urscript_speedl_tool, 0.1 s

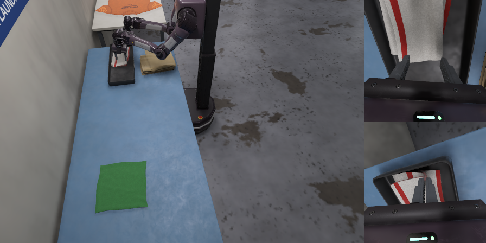R -501 1050 1671, -28 96 2, 96 28 -6, 3. L -497 1037 1427, -12 99 0, 99 12 -2, 62. Base. Camera 1105, 0 80 60, 100 0 0

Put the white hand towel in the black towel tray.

speedl(in_tool([0.000, 0.000, 0.000, 0.00, 0.00, 0.00]), a=5) # right
rq_move(248) # right
speedl(in_tool([-0.002, 0.009, -0.025, -0.20, -0.01, -0.06]), a=5) # left
rq_move(94) # left
set_base([0.000, 0.000, 0.00])
